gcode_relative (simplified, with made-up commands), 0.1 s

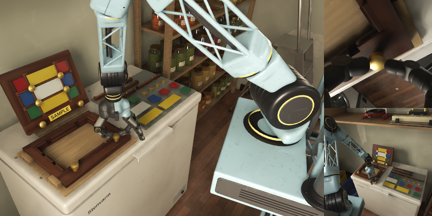R 590 -17 917, 0 0 -100, -79 -61 0, 20, tips 0 -24 158, 30 95 176, 0 19 160, -30 96 176. Base. Camera 141 690 1649, 28 -76 -58, -93 -37 4

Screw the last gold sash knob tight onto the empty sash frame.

G91 G1 X-0.4 Y0.3 Z0.0 A0.0 B0.4 C-4.6 S4.8
